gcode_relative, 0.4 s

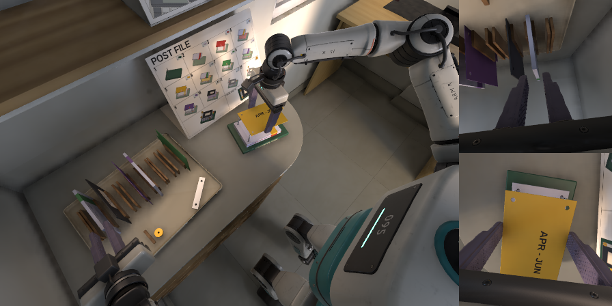R 538 -164 915, 0 0 -100, 94 -33 0, 103. L 575 403 954, 87 0 -49, 0 100 0, 24. Camera 329 249 1507, 28 -36 -89, -72 -69 5

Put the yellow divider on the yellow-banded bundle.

T1 G91 G1 X2.1 Y7.2 Z-14.1 A0.0 B0.0 C0.0 S97.0
T2 G91 G1 X20.0 Y0.0 Z-28.6
